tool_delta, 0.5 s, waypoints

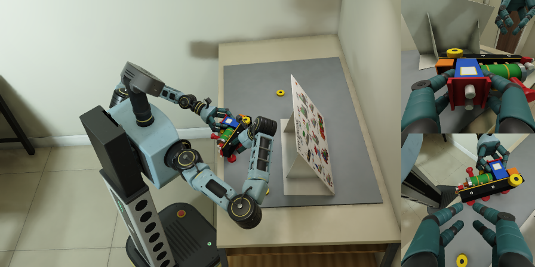R -1 1255 1117, -39 81 43, 74 0 67, 15, tips 19 -16 131, 19 16 131, -19 16 131, -19 -16 131. L -49 1348 1315, 79 19 -58, -58 -3 -81, 38, tips 19 27 131, 19 -27 130, -19 -27 131, -19 27 131. Base. Camera 2213, -9 72 68, 99 13 0

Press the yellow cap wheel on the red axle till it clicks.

R500500500500500500501t500499500i500500500m500500500r500500500 L487500503500500500485t500490498i500518495m500519494r500481495 B500500500
